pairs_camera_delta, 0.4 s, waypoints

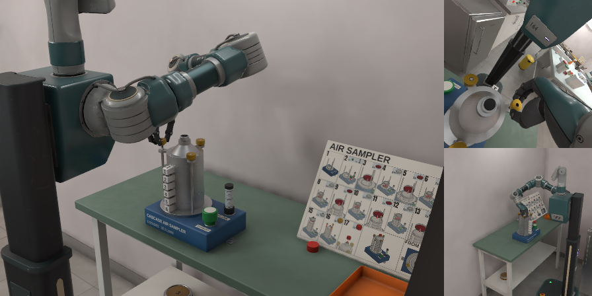R -176 -26 1497, -1 94 34, -65 25 -72, 19, tips 16 31 123, 24 65 125, 6 66 125, -10 43 56, -22 42 51. Base. Camera 772, -1 -94 -35

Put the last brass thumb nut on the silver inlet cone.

position x=+0 y=+10 z=+4 rotation rx=+0.0 ry=+0.1 rz=+0.3 grip=-15 thumb thumb_x=+1 thumb_y=+21 thumb_z=-8 index index_x=-2 index_y=-10 index_z=-3 middle middle_x=+0 middle_y=-12 middle_z=-5 ring ring_x=+0 ring_y=+0 ring_z=+0 little little_x=+0 little_y=+0 little_z=+0 | base forward=+0 left=+0 turn_left=+0.0
